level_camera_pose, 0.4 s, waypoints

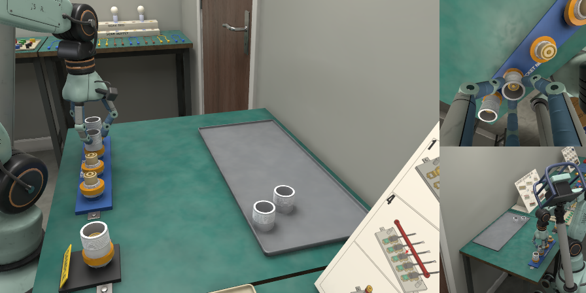R -300 367 770, -1 100 0, -90 -1 -44, 34, tips 0 -24 146, 23 12 146, -22 12 146. Base. Camera 444, 0 46 89, 100 0 0
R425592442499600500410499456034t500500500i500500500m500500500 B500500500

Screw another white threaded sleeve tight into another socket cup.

R425592442499600500401499516019t500510496i484492493m516491493
